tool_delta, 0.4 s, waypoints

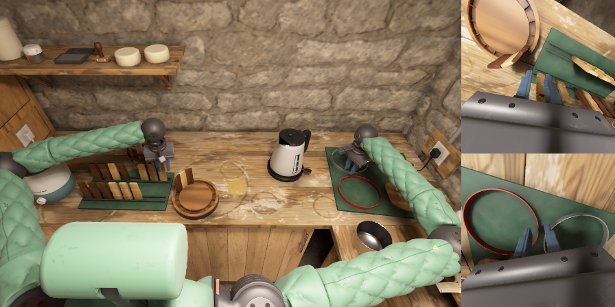R 557 890 803, 0 100 0, -36 0 93, 26. L -282 796 726, 0 100 1, -99 0 -17, 25. Base. Camera 1873, 0 70 71, 100 0 0

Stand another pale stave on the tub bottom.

R500500500 L509567500500501416503 B500500500
